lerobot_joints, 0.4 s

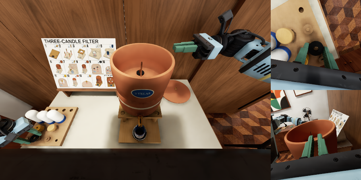R joints 108 58 -79 95 -11 56 -79, 515 -157 393, -2 100 -6, 100 2 0, 11. L joints 109 101 -112 112 87 -67 -118, 280 532 35, -7 -10 -99, -79 61 -1, 39. Torso joints 432. Base. Head 0 51. Camera 177 0 556, 63 0 -78, 0 -100 0
{"right_j1.pos": 108.2, "right_j2.pos": 58.4, "right_j3.pos": -78.7, "right_j4.pos": 94.9, "right_j5.pos": -11.3, "right_j6.pos": 56.1, "right_j7.pos": -79.4, "right_grip.pos": 10, "left_j1.pos": 108.8, "left_j2.pos": 101.1, "left_j3.pos": -112.1, "left_j4.pos": 111.6, "left_j5.pos": 87.5, "left_j6.pos": -67.2, "left_j7.pos": -118.2, "left_grip.pos": 35, "t1.pos": 431.5, "forward.pos": 0.0, "left.pos": 0.0, "turn_left.pos": 0.0, "pan.pos": 0.1, "tilt.pos": 50.8}

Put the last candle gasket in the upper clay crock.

{"right_j1.pos": 109.3, "right_j2.pos": 58.5, "right_j3.pos": -80.5, "right_j4.pos": 94.8, "right_j5.pos": -10.2, "right_j6.pos": 56.0, "right_j7.pos": -80.4, "right_grip.pos": 10, "left_j1.pos": 114.0, "left_j2.pos": 101.9, "left_j3.pos": -104.1, "left_j4.pos": 120.4, "left_j5.pos": 89.3, "left_j6.pos": -80.5, "left_j7.pos": -116.9, "left_grip.pos": 25, "t1.pos": 432.5, "forward.pos": 0.0, "left.pos": 0.0, "turn_left.pos": 0.0, "pan.pos": 0.1, "tilt.pos": 50.9}
